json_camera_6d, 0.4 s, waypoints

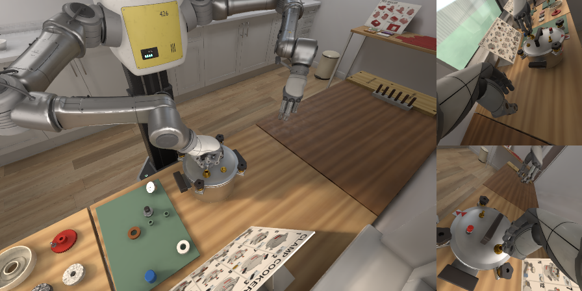R -38 60 663, -2 70 71, 88 -32 34, 6, tips 17 38 134, 25 59 135, 7 61 135, -11 47 60. L 259 -128 800, -2 71 71, 30 -67 68, 32, tips 15 -27 135, 26 -74 136, 7 -75 136, -11 -43 71. Base. Camera 703, 2 -71 -71
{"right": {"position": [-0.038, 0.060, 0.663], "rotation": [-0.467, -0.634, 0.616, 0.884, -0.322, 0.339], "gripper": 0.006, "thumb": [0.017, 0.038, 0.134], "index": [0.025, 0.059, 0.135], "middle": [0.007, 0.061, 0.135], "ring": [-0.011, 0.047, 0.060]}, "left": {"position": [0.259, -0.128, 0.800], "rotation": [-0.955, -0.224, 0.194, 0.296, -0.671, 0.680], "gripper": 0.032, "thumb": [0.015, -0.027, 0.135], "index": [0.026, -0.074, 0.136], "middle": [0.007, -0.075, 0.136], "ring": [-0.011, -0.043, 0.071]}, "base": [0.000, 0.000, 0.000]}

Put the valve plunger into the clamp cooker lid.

{"right": {"position": [-0.038, 0.079, 0.681], "rotation": [-0.467, -0.634, 0.616, 0.884, -0.323, 0.338], "gripper": 0.000, "thumb": [0.016, 0.047, 0.131], "index": [0.024, 0.054, 0.133], "middle": [0.007, 0.057, 0.133], "ring": [-0.011, 0.047, 0.060]}, "left": {"position": [0.259, -0.128, 0.799], "rotation": [-0.955, -0.222, 0.196, 0.295, -0.670, 0.681], "gripper": 0.032, "thumb": [0.014, -0.027, 0.134], "index": [0.026, -0.074, 0.136], "middle": [0.007, -0.075, 0.135], "ring": [-0.011, -0.043, 0.071]}, "base": [0.000, 0.000, 0.000]}
